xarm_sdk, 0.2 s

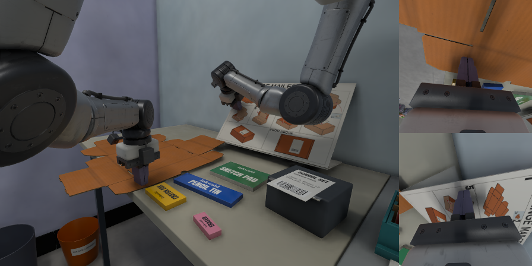R 439 -353 170, 10 -67 -74, -7 -74 67, 0. L 384 134 15, 1 -3 -100, 6 -100 3, 0. Base. Camera -85 368 260, 70 -67 -23, -69 -72 1
right.set_servo_cartesian([438.8, -352.7, 170.2, 137.9, -7.1, 1.1])
right.set_gripper_position(0)
left.set_servo_cartesian([384.3, 134.4, 15.0, 178.4, -0.7, 3.5])
left.set_gripper_position(0)
base.move(0.0, 0.0, 0.0)

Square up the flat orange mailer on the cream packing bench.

right.set_servo_cartesian([435.0, -363.8, 163.7, 137.3, -7.4, 1.8])
right.set_gripper_position(45)
left.set_servo_cartesian([367.0, 143.1, -3.0, 179.9, 0.1, 3.6])
left.set_gripper_position(45)
base.move(-0.1, 0.0, 0.0)
